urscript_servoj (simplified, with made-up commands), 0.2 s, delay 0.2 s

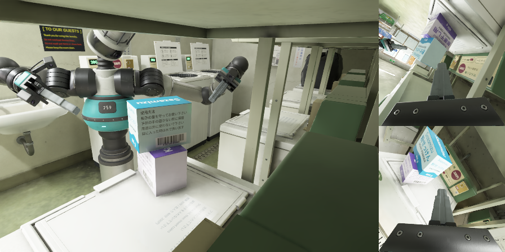R joints 128 66 -115 132 -84 19 -32, 397 -25 994, 48 80 -35, 74 -16 66, 0. L joints 135 118 -97 110 130 -80 -2, 298 366 990, 65 -64 -41, 38 73 -57, 0. Torso joints 58. Camera 942 148 1141, -92 20 -35, 20 98 2
right: servoj([2.2286, 1.1512, -2.0080, 2.3107, -1.4658, 0.3229, -0.5645])
right: rq_move(255)
left: servoj([2.3535, 2.0541, -1.6852, 1.9212, 2.2671, -1.4019, -0.0365])
left: rq_move(255)
set_torso([0.058])

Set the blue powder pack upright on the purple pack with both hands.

right: servoj([2.2350, 1.1509, -2.0130, 2.3151, -1.4893, 0.3224, -0.5378])
right: rq_move(92)
left: rq_move(101)
